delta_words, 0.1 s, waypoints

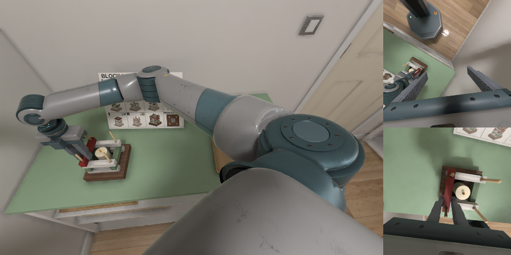R -434 574 321, 0 100 0, 100 0 7, 28. L -564 245 66, 0 100 0, -70 0 -72, 128. Base. Head -46 50. Camera 1485, 0 77 64, 100 0 0

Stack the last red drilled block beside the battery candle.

R up 31 tipaway 0 L tipaway 0 B500500501 E504499
